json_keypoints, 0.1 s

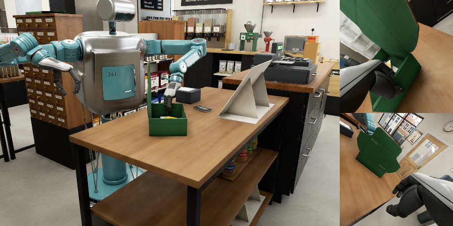R 498 -373 203, 14 15 -98, 65 73 21, 33, tips 15 23 125, 21 71 126, 4 71 125. L 486 100 44, 0 0 -100, -60 80 1, 4, tips 18 -37 124, 21 -58 125, 5 -54 124. Base. Camera 1512 -651 425, -77 57 -30, 59 81 0
{"right": {"points": [482.0, -391.3, 320.9, 481.2, -392.4, 198.0, 515.7, -353.6, 209.0], "thumb": [14.7, 22.7, 124.8], "index": [21.2, 70.7, 125.6], "middle": [3.7, 70.9, 124.9]}, "left": {"points": [486.2, 99.7, 164.3, 478.4, 109.7, 44.4, 492.8, 90.7, 44.3], "thumb": [18.3, -37.1, 124.2], "index": [20.8, -57.8, 125.4], "middle": [4.6, -54.1, 123.9]}, "base": [0.0, 0.0, 0.000]}

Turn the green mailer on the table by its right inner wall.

{"right": {"points": [482.0, -391.3, 321.2, 481.5, -392.6, 198.3, 515.8, -353.8, 209.1], "thumb": [14.8, 22.7, 124.8]}, "left": {"points": [501.0, 108.7, 164.3, 495.9, 118.1, 44.4, 505.2, 100.4, 44.3], "thumb": [14.3, -53.1, 118.2], "index": [20.2, -45.0, 120.4], "middle": [4.7, -52.5, 123.0]}}
